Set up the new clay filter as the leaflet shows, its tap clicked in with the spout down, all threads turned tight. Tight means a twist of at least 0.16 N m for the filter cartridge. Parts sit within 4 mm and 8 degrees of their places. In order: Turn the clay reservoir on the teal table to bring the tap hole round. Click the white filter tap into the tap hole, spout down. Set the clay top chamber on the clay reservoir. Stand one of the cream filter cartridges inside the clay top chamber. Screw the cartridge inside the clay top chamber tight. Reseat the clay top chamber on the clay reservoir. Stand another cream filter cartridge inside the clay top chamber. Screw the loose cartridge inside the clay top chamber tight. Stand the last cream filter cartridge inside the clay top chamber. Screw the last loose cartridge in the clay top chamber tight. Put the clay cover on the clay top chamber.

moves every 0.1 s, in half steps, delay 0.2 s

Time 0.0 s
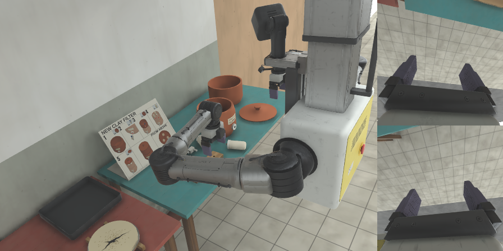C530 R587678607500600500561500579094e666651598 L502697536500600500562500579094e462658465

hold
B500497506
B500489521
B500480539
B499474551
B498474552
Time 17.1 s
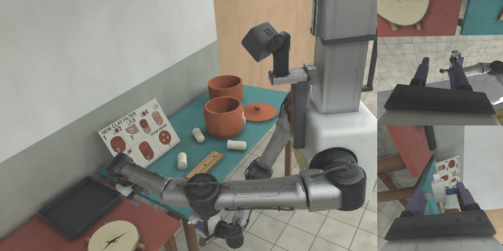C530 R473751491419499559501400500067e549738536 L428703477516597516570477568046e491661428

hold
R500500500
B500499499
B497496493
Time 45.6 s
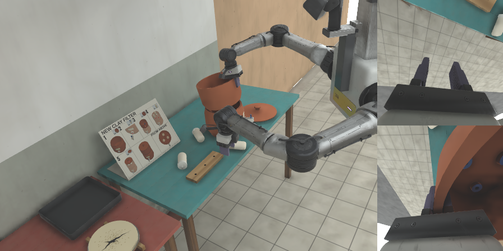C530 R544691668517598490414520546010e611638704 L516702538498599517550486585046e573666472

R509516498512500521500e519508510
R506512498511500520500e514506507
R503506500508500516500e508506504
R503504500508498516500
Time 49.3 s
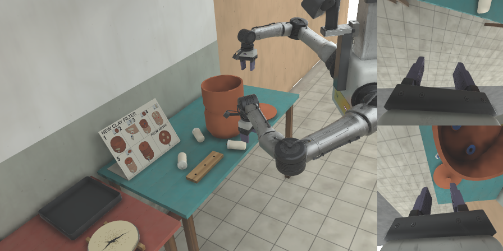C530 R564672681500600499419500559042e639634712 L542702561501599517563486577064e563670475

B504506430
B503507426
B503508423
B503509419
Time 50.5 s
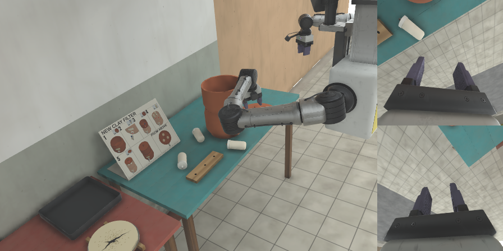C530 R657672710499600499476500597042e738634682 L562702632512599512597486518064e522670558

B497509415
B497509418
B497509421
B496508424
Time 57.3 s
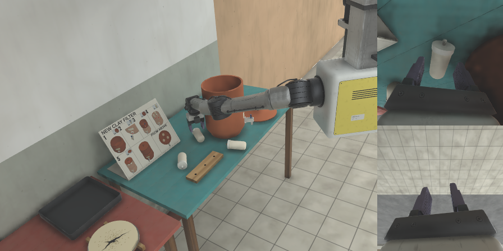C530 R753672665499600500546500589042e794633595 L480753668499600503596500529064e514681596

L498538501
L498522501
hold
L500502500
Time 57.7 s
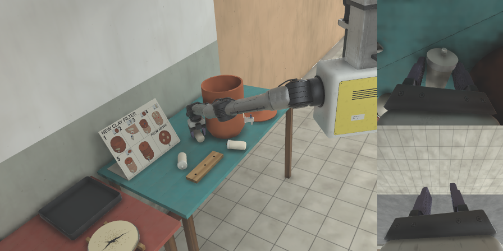C530 R753672665499600500546500589042e794633595 L480764668500600503596499529057e520688602

hold
hold
L500500500500500500495
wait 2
R483500504500498500526 L500490500
R461502509500494503500 L499476498e483480488
R426504517499488506500 L491448502e475466482
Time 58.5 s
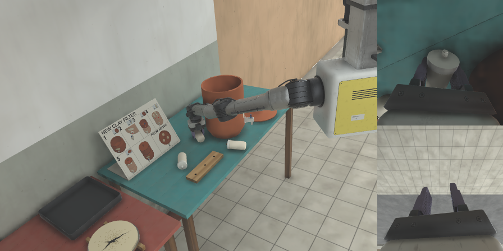C530 R753672665499600500546500589042e794633595 L480764668500600503596500529047e521688603

R398506524499482508500 L484422505
R378506530500480510500 L475398507
R372506533502478512500e443478575 L468382508
R370506531502478512500e436474573 L466374509500498497500
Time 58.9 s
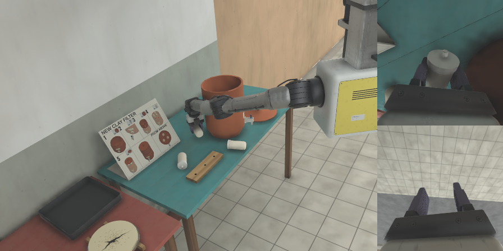C530 R737673669495600499537502593059e790630602 L478752669499600503596500529047e516683600

R370506531503478510500 L468372508502496496500
R370506531503478510500 L474372509501490492500
R369506530502478512500 L479370506501484486500
R368506531502478512500e415498570 L489368509502478480500
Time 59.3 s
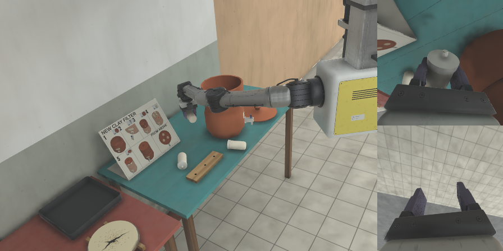C530 R707674676487599499520503598068e773625622 L471723671502600504595496532047e513669600

R369506532503480510500e410496564 L499368508504474476500
R370506531503480510500e406500559 L514370507503468472500
R370506531505480512500e405508555 L528372503500464469500
R370506531506478511500e401512550 L551380502496462464500
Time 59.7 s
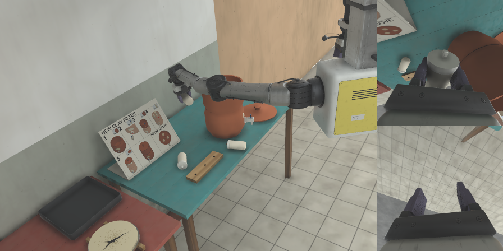C530 R680676683480598498505503600068e754625635 L470696672518598508585481549047e516656607

R370506531506478511500e397516545 L572392500495462460500
R370506531506478511500e392520539 L594412498493462459500
R373506531506480511500e390524533 L611430494491462461500e457526429
R378508530506480511500e389526526 L626452493490464459500e462530428
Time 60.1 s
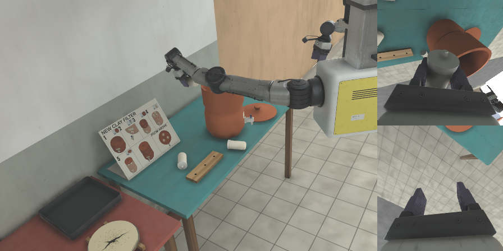C530 R653677689473596498489500599068e733628645 L484673672540591513561463570047e513651603

R386504528506482511500e393522518 L633468492488468460500
R412504523506488508500 L639486492488472463500
R446502516505492506500 L639498492488476466500
R476500509 L639512492488478466500
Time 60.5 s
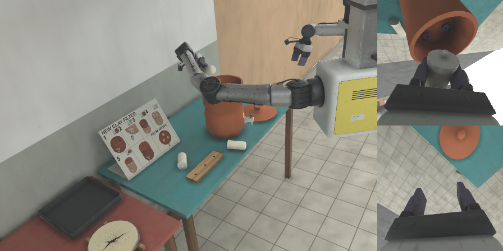C530 R630678694467594497477495597068e712633649 L510666671558579518533457584047e506657589

L637518494487480469500
L638522495487482472500
L637526494487484472500e495510481
L634534493488486473500e497510487
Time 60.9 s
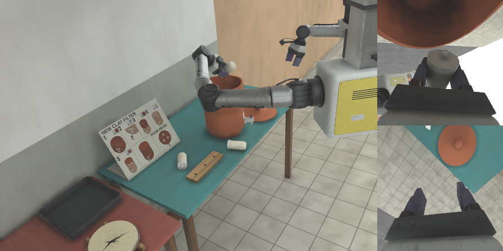C530 R627678696466594497476494597068e709634649 L535668670569569521513459590047e504660583

L631536493488488476500
L633540495488488476500
L632540498487488477500
L631544496487490477500
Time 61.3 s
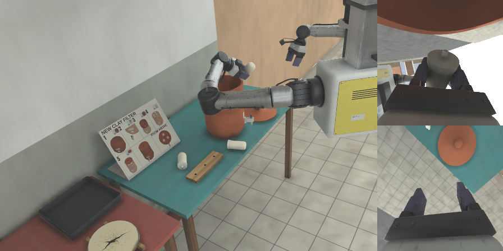C530 R627678696466594498476494597068e709634649 L562674668578559522498466594047e504663581

L631544496488490479500
L628546496488492479500e521534542
L628548496488492479500
L628548496488492479500
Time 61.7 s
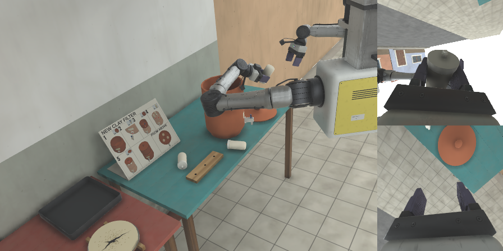C530 R627678696466594498476494597068e709634649 L588682668584549524486476596047e507669586

L628548496489492480500
L623550495490494482500
L613546496490496482500
L586536497491496486500
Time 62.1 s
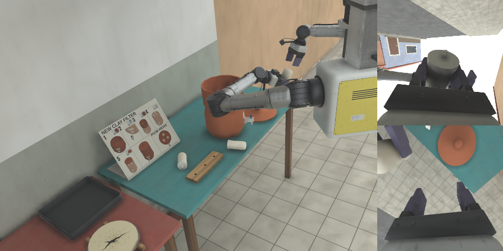C530 R627678696466594498476494597068e709634649 L616693668589538525478487597047e516680600

L557524497494496492500e527516530
R498500501 L526512497e511504514
Le504500505
hold
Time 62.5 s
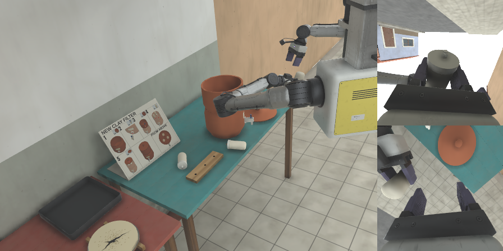C530 R627678696466594498476494597068e709634649 L629698667591534525476493597047e521684606

L502500499
hold
hold
B499501506
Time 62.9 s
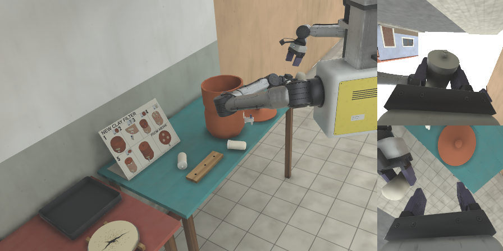C530 R627678696466594498476494597068e709634649 L630699667591533525475493597047e522684607

B496502516
B494505529
B492508540
B489510551
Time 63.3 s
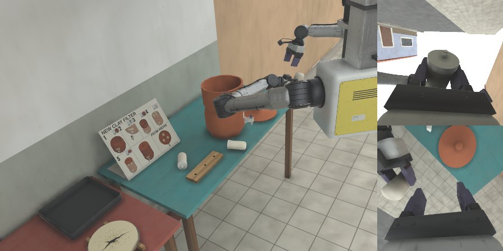C530 R620678693466594496472494596068e704634650 L624699665590533529472493596047e519684600

B487511560
B486514567
B486516573
B486518578
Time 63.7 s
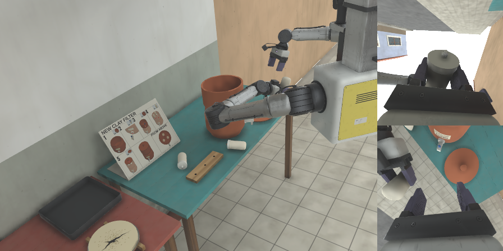C530 R596678683467594491459494591068e688634652 L604699655585533541458493591047e510684581

B487519582
B487520582
B488521582
B490521579
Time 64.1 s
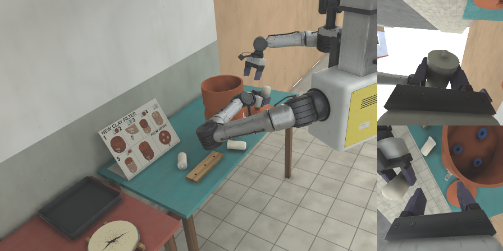C530 R554678656470594483437494577068e649634649 L569699632571534562437493577047e497684531

B492520575
B494518567
B496516559
R502500502 B497514550
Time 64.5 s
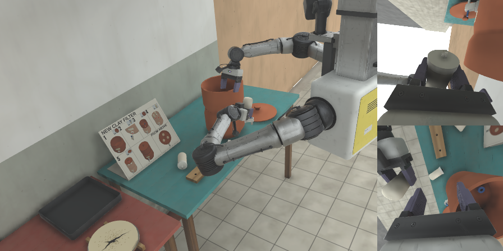C530 R527678631474594478423494564068e624634643 L546699609558534574423493563047e495684501

B498511541
B499508529
B500504517
hold
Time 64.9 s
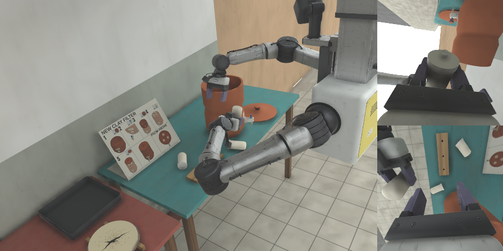C530 R510678610477594474415494553068e603634635 L532699592547534581415493552047e497684475

hold
hold
hold
hold
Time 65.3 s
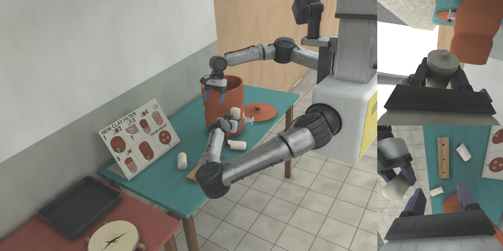C530 R508678608478594474414494551068e599634633 L531699590546533582414493551047e497684471

hold
hold
L487502507
L468504515
L441508530
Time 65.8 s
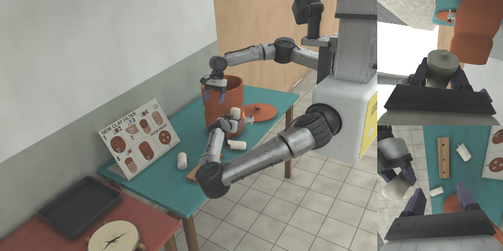C530 R508678608477594474414494551068e599634634 L530699590546533582414493551047e497684471

L419508544
L406502553
L410494553500498500500
L431490541
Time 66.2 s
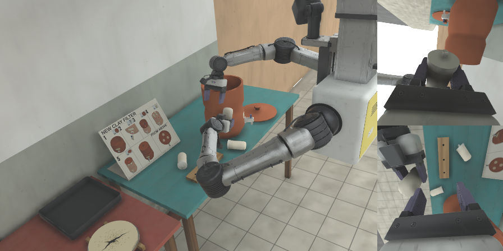C530 R508678608478594474414494551068e599634633 L520700595546533582414493551047e498688476

L457492526
L481496512
L493498505
hold
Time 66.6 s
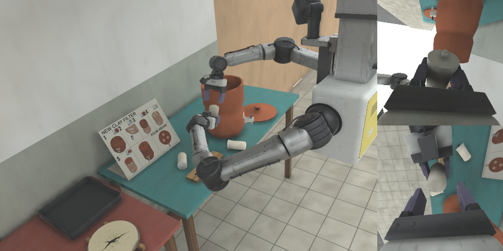C530 R508678608477594474414494551068e599634633 L505699604546533582414493551047e498689485

hold
R494514495
R489530491
R486546484500498500500
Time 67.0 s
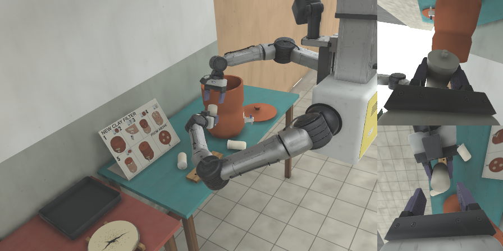C530 R508678608477594474414494551068e599634633 L505699605546533582414493550047e498689486

R486552484502498500476
R489544487
R493528491
R496512498
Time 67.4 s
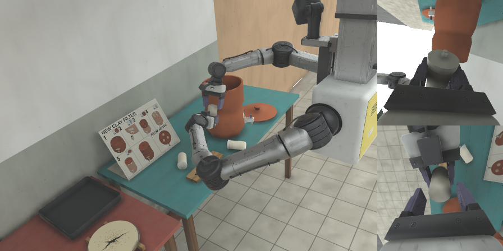C530 R505688605478594474414493550068e595640631 L505699605546534582414493550047e498689486

hold
hold
hold
hold
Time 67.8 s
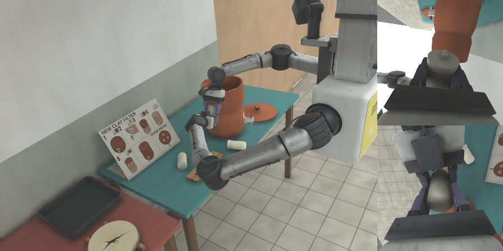C530 R505690604478594475414493550047e595642631 L504699605545534583414493550047e498689486

R500498500500500500496
hold
hold
L500500500500500500512
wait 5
R503494508 L497498494500500500511
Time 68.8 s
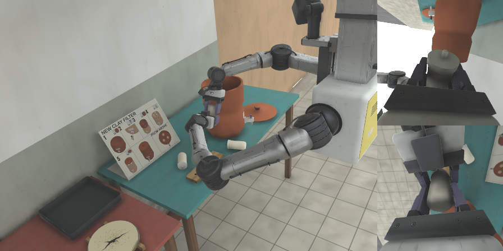C530 R505690604478594475414493550047e595641631 L505699605546533582414493550058e498689486

R508484521500498500500 L491494485
R520464544504492500500e522474518 L481490470500500502500
R531444570508482501500e532464525 L471484453501502506500
R541430591512472501500e539462530 L463490448506506523494
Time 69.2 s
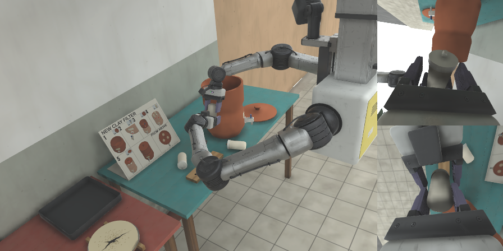C530 R506688607478594475413493549047e597639633 L503698603546534582414493550070e498688484

R546424601516460502500e539466528 L460506458509512545500
R548426605520450500500e534470522 L460528476511520567500
R549432612522444498500e529472515 L457544490511526586500
R548446616524438498500e523476512 L454554497511532594500
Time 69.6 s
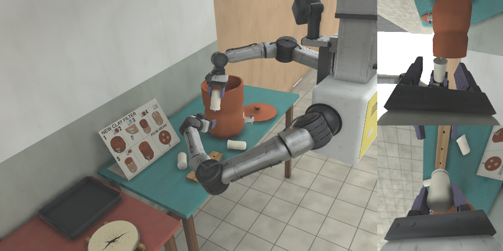C530 R515674625482596479404488527047e605632638 L496698593542540582421472554064e497686477

R550464620524430496500e517486510 L452560499508536595500
R546494619525424492500e508498505 L452562499504542595500
R537528610523422490500 L450566501501546593500e498496522
R523560589519428492500 L449566503499550590500e497496526
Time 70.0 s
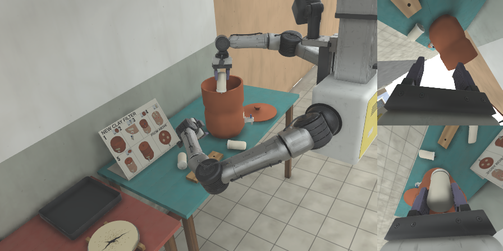C530 R524665646490599488402489486047e608629640 L488707593530555578461433563064e497686478

R512584560511440493500 L449568503495552588500
R505596531506450497500 L449570503489554585500
R503598510504458498500 L451568505485558583500
R500584502502466500500 L451566507482562581500
